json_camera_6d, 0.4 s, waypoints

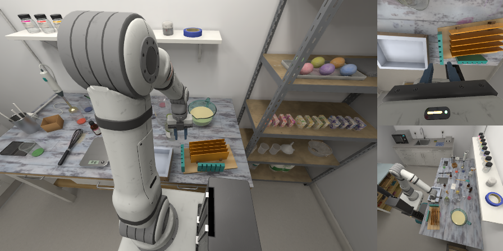R -38 57 692, 0 80 61, 100 -4 5, 34. Base. Head -84 47. Camera 757, 0 -68 -73
{"arm": {"position": [-0.038, 0.057, 0.692], "rotation": [-0.067, -0.604, 0.794, 0.998, -0.044, 0.051], "gripper": 0.034}, "base": [0.000, 0.000, 0.000], "head": [-1.465, 0.820]}

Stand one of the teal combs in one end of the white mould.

{"arm": {"position": [-0.033, 0.162, 0.776], "rotation": [-0.050, -0.604, 0.796, 0.999, -0.031, 0.039], "gripper": 0.034}, "base": [0.000, 0.000, 0.000], "head": [-1.465, 0.820]}
